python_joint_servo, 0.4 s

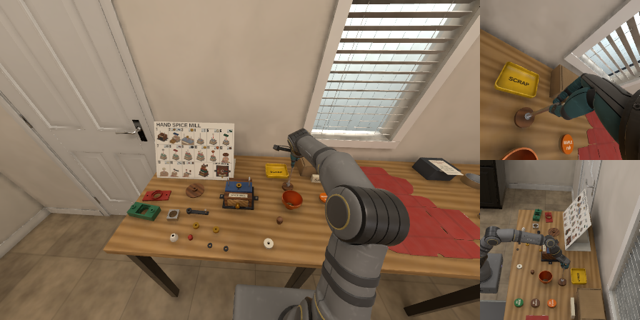R joints 17 23 21 84 -35 45 47, 596 -44 161, 1 0 -100, 88 -47 1, 0, tips 13 29 105, 14 45 106, 5 37 55. Torso joints 507. Base. Camera 26 164 631, 78 5 -63, 6 -100 0
arm.servo_j([0.299, 0.394, 0.369, 1.470, -0.619, 0.791, 0.816])
arm.gripper.move(0.000)
arm.move_thumb(0.013, 0.029, 0.105)
arm.move_index(0.014, 0.045, 0.106)
arm.move_middle(0.005, 0.037, 0.055)
torso.move(0.507)
base.move(0.000, 0.000, 0.000)

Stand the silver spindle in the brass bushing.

arm.servo_j([0.274, 0.356, 0.396, 1.360, -0.574, 0.938, 0.770])
arm.gripper.move(0.001)
arm.move_thumb(0.014, 0.037, 0.102)
arm.move_index(0.015, 0.037, 0.103)
arm.move_middle(0.005, 0.038, 0.054)
